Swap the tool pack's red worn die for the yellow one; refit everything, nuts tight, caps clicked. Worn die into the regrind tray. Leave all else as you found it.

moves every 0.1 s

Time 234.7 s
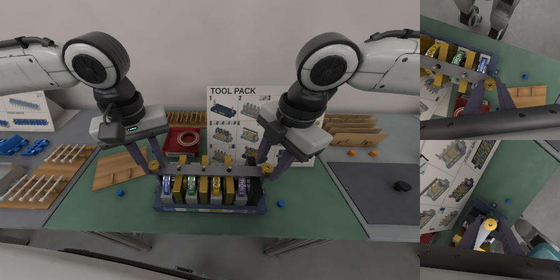C546 R539585302500600500540500408046e607516270 L462585303500600500409500459035e388524290 E510546

hold
L500500500500501500500
R500499500 L500499500
R500493500 L500492500
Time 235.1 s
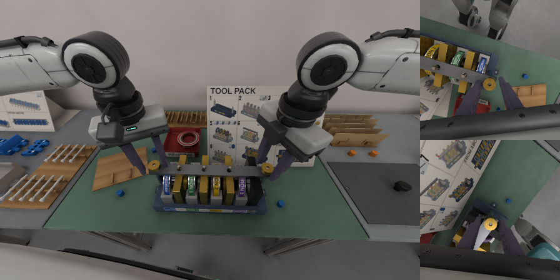C546 R539585301500600500540500408046e608516270 L462585303500600500408500460046e388524290 E510546

R500485499500499500500 L499485500
R504481497500495500500 L491481499500498500500
R509482495500490500497 L480481498500495500496
R512488494500486500500 L465488497500491500500
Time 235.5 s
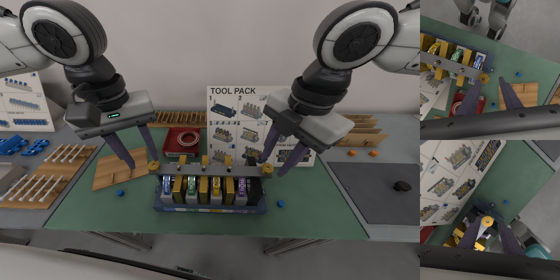C546 R542577300499600500550501413046e609514268 L456577303500600500410501456046e385523287 E510546

R513495492500483499500 L453496495500488500493
R513499491500482499500 L448500495500487500500
R514501491499482500497 L448502495500487501491
R515502492499482500500 L453512495499486502500
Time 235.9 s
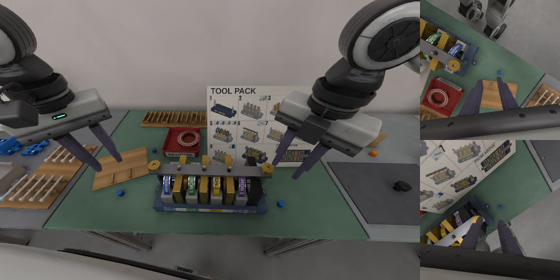C546 R548577296500600500571500430040e615516264 L433578301501600501421501438036e371530268 E510546

R514502493500482500500 L460525496499484501500
R512503493500482499500 L474538497500485501500
R511504493500483499497 L489547498500486501500
R510506495500483500500e507502491 L498551500500487501500
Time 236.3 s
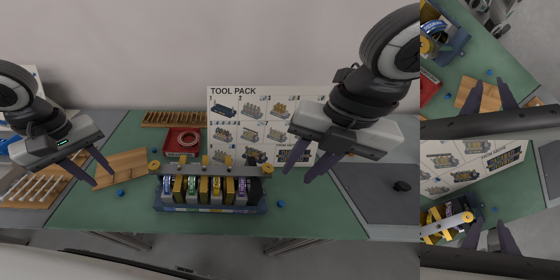C546 R553578293500600501588500452037e619519259 L424596300500600500437500422036e365537254 E510546

R508507496499482500500e506505494 L500549501500488501500
R507508496499482500500e505506495 L500537500500491500500
R506510497500483500500e505507495 L500524500501494500500
R505511497500483500500 L500512500501497500500
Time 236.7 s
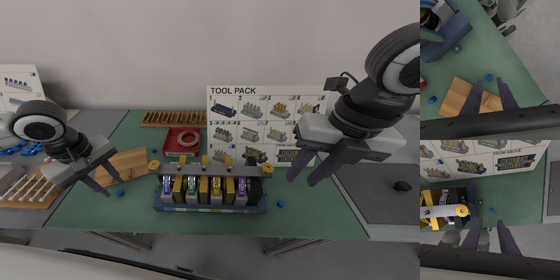C546 R556581292500600500597500474037e622521256 L424609300500600500447500415036e365538254 E510546

R504513497500482500500
R502514499500482500500
R501515500500482500500
R500516500500482500500
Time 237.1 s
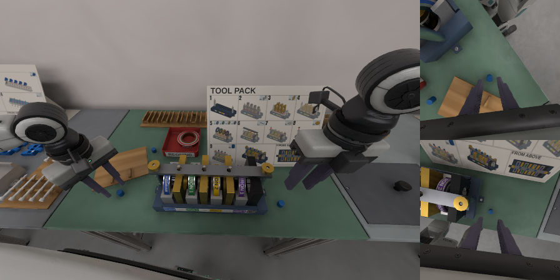C546 R557589291500600500600500506037e623526256 L424610300500600500447500415036e365539253 E510546

R500517500500483499500
R500517499500483499500
R500517500501482500500
R500517500501482501500
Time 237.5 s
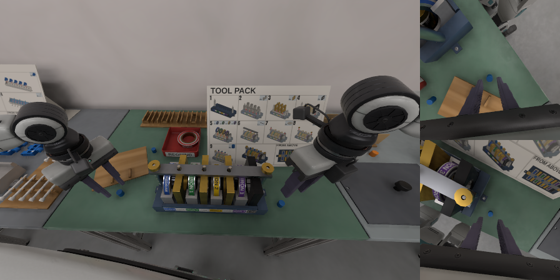C546 R557596291500600500594500533037e623530256 L424610300500600500447500415036e365539253 E510546

R500516500500483500500
R500516500500483500500e499503501
R500517500500482500500e499504501
R500516500500482500500
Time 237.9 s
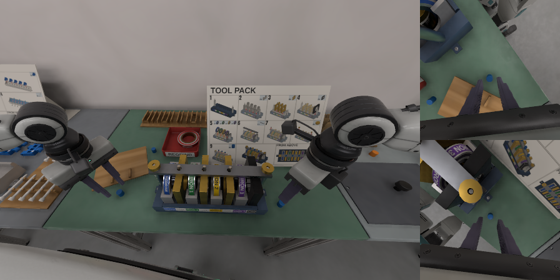C546 R557604291500600500582500557037e624532257 L424610300500600500447500415036e365539253 E510546

R500516500500483500500
R500515501500484500500
R500513500500486500500
R500508500501492500500
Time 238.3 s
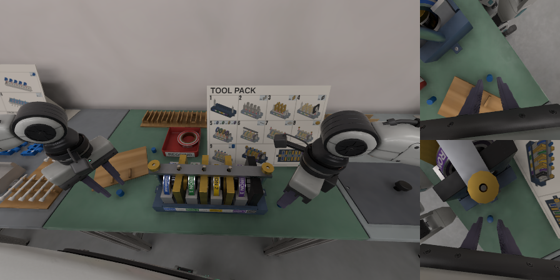C546 R557610291500600500567500574037e623536257 L424610300500600500447500415036e365539253 E510546

hold
R500500500500500500500
hold
R501500500 L500501500
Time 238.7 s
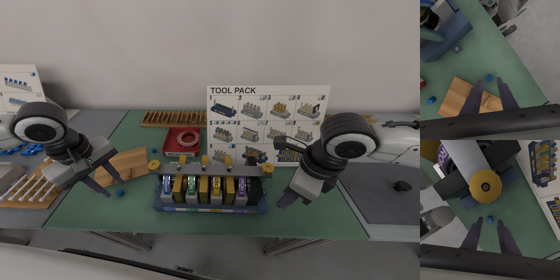C546 R557610291500600500566500575037e624536257 L424610300500600500447500415036e365539253 E510546

R502505500 L500505500
R502511499 L501511500
R501516499 L501516501
R501517500 L500519501
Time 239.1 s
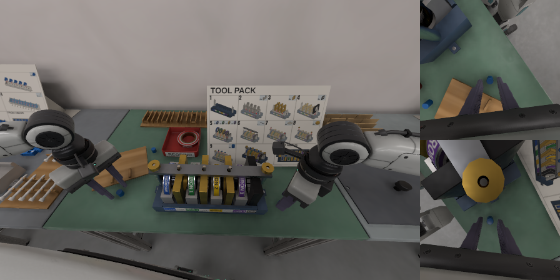C546 R558614291500600500567500575037e624538257 L424614300500600500447500415036e365539254 E510546

R501515500 L500517500
R500513500 L500512500
R500508500 L500506500
hold
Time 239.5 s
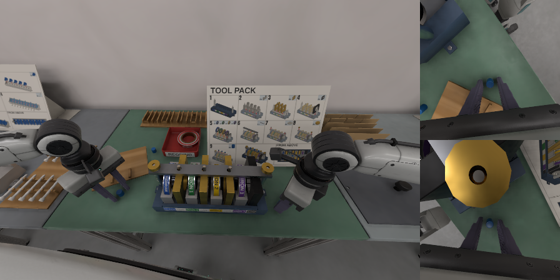C546 R558620291500600500567500575037e624541257 L424620300500600500447500415036e365540255 E510546

hold
R500499500500500500463 L500500500500500500464
hold
hold
hold
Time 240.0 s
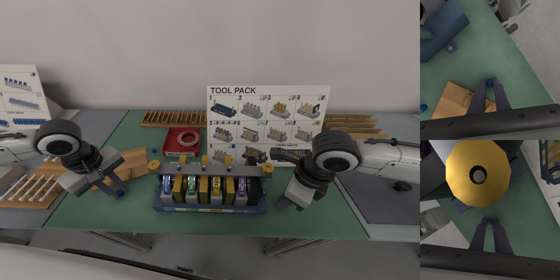C546 R558620291500600500567500575018e624541257 L424620300500600500447500415018e365540255 E510546

hold
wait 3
R500491500 L500491500
R500480500 L500480500500499500500
R500466500500497500500e501482498 L500466500500498500500e500498498
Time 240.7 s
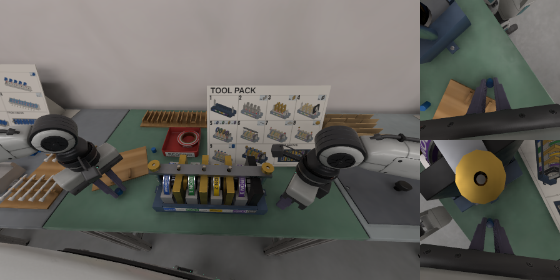C546 R558615291500600500567500575018e624539256 L424616300500600500448500415017e365539254 E510546

R500454500500494500500e501476498 L500455500500496500500e500494498
R500448500500491500500 L500449500499494500500
R500448500499489500500 L500448499499493500500
R499448500499487500500 L501448500499492500500
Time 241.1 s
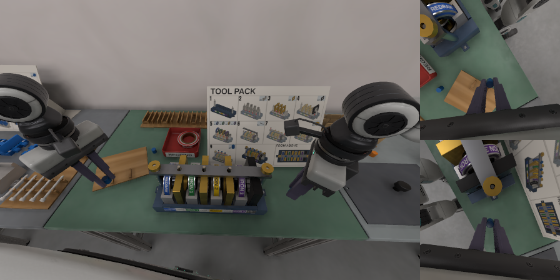C546 R558594291500600500556500583018e624530255 L424595300500600500455500411017e365537254 E510546

R496449501500486499500 L504449501499491500500
R483457505500485499500 L516456501499490501500e509484525
R468468509499484500500e474478527 L530466502500489501500e515477534
R457483512499484500500 L542480504500489500500
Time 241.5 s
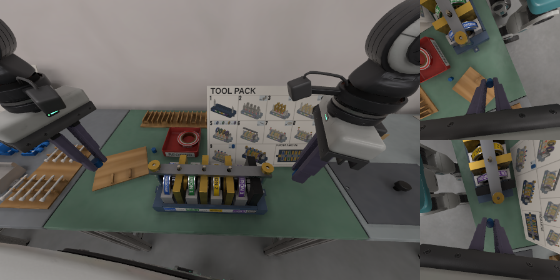C546 R550575293500600500536500593018e617520262 L431575300499600501469500405017e369530265 E510546

R450494513500486500500 L550494503499490499500
R448500514501487501500 L553500503499491499500
R448501514501487501500 L553500503500491499500
R450505513500487501500e457497525 L553500503500491499500e538480537
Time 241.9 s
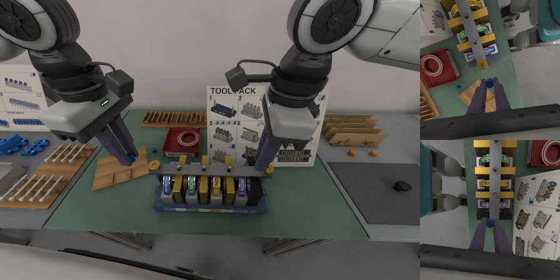C546 R528573299501600499515500599018e598517277 L454573302499600500483499401017e383521284 E510546

R455509512501489501500 L553501503500492499500e541481533
R471514509501493501500 L552505503500492499500e542486530
R488518504501497501500 L547509503501492499500
R497512502 L531514502
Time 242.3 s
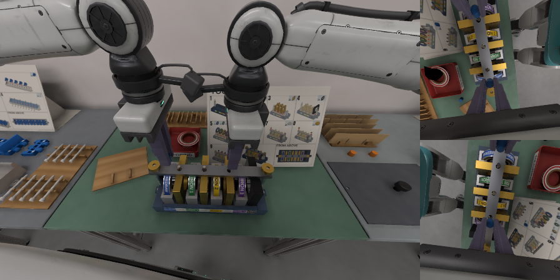C546 R515579302501600500503500600018e587518284 L476575303499600500496500400017e402514297 E510546

L513517501500498498500
R499500500 L503512501
hold
hold
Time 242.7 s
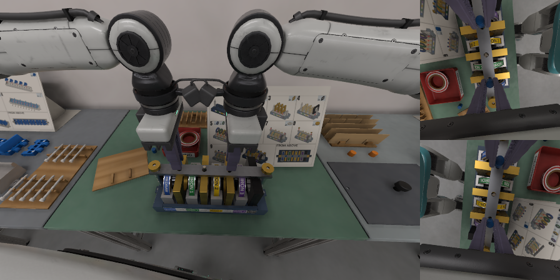C546 R514580302500600500503500600018e587519284 L479580303500600500498500400017e404516299 E510546

hold
R500504500 L499504499
R500508500 L499508499
R501510500 L499510500
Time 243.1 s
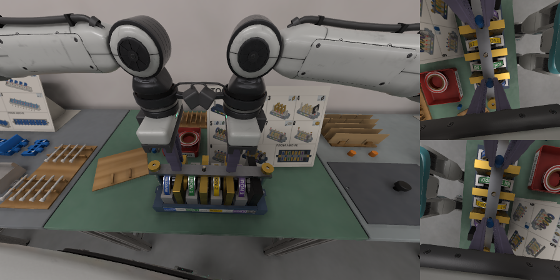C546 R514582302500600500503500600018e587520284 L479582303500600500497500400017e404517300 E510546

R501511500 L500510500
R500511500 L500511500
R500511500 L500511500
R500511500 L500511500
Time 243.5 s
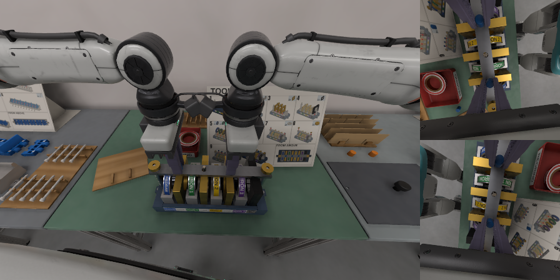C546 R514585303500600501503499600018e587522285 L479586303501600500497500400017e403519300 E510546

R500515500 L500514500
R500516500 L499515500
hold
hold
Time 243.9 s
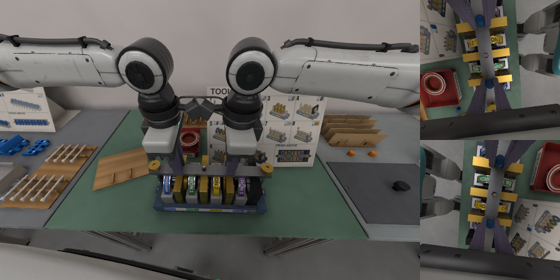C546 R514587303500600501503499600018e587523285 L479587304501600501498501400018e403520301 E510546

R501511500
R501510500 L499510499
R501507500 L499507499
R501504500 L499503499
